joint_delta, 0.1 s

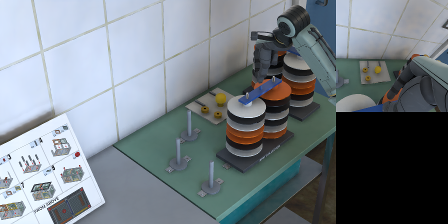R joints -22 2 133 -20 -106 43, 492 122 281, -1 18 -98, 88 -46 -9, 1, tips 20 41 148, 22 69 150, 8 54 77, -13 51 69. Torso joints 794. Base. Camera -613 1113 1213, 70 -41 -59, -53 -85 -3

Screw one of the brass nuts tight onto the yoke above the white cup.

R523551461530499422514t500489500i499512500m500499506r500499507 B500500500
